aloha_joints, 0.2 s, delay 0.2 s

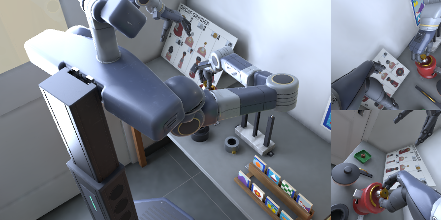R joints 30 87 -103 95 82 -41 6, 478 1 957, 0 -1 -100, 48 88 -1, 30, tips 15 24 124, 23 69 126, 6 70 125, -10 40 64, -21 39 58. L joints 49 68 -55 100 68 -88 3, 516 189 1094, 0 0 -100, -83 56 0, 96, tips 15 12 123, 21 -106 124, 4 -106 125, -13 -107 122, -28 -104 102. Torso joints 622. Base. Camera -432 -672 1981, 48 50 -72, 65 -75 -8
[0.849, 1.195, -0.968, 1.742, 1.187, -1.544, 0.056, 1.00, 0.015, 0.012, 0.123, 0.021, -0.106, 0.124, 0.004, -0.106, 0.125, -0.013, -0.107, 0.122, -0.028, -0.104, 0.102, 0.532, 1.511, -1.793, 1.652, 1.428, -0.718, 0.102, 0.31, 0.015, 0.024, 0.124, 0.023, 0.069, 0.126, 0.006, 0.070, 0.125, -0.010, 0.040, 0.064, -0.021, 0.039, 0.058, 0.622, 0.000, 0.000, 0.000]

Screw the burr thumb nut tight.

[0.850, 1.194, -0.968, 1.742, 1.187, -1.543, 0.055, 1.00, 0.015, 0.012, 0.123, 0.021, -0.106, 0.124, 0.004, -0.106, 0.125, -0.013, -0.107, 0.122, -0.028, -0.104, 0.102, 0.456, 1.365, -1.595, 1.361, 1.860, -1.069, -0.905, 0.32, 0.015, 0.024, 0.124, 0.023, 0.069, 0.126, 0.006, 0.070, 0.125, -0.010, 0.040, 0.066, -0.021, 0.039, 0.059, 0.622, 0.000, 0.000, 0.000]
